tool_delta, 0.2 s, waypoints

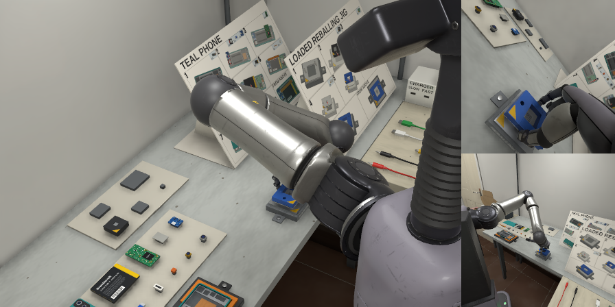R 88 856 962, 0 100 0, -84 0 54, 32, tips 12 9 104, 12 70 106, 6 38 53, -8 36 47. Base. Camera 900, -3 61 79, 100 6 0

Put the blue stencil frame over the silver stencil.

R500500500500500500485t500509499i501491499m500500500r500500500 B500500500
